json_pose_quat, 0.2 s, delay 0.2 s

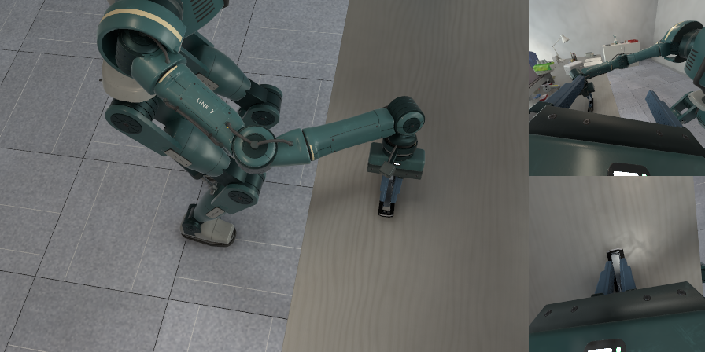R 571 -327 44, -6 -35 -93, -100 0 7, 12. L 441 82 332, -21 -98 -7, -93 22 -31, 110. Camera 568 -1013 1270, -19 48 -85, 97 20 -10
{"right": {"position": [0.571, -0.327, 0.044], "rotation": [0.149, 0.701, -0.690, 0.104], "gripper": 0.012}, "left": {"position": [0.441, 0.082, 0.332], "rotation": [0.458, 0.365, -0.634, 0.506], "gripper": 0.110}}

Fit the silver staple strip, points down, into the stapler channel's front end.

{"right": {"position": [0.570, -0.327, 0.043], "gripper": 0.022}}
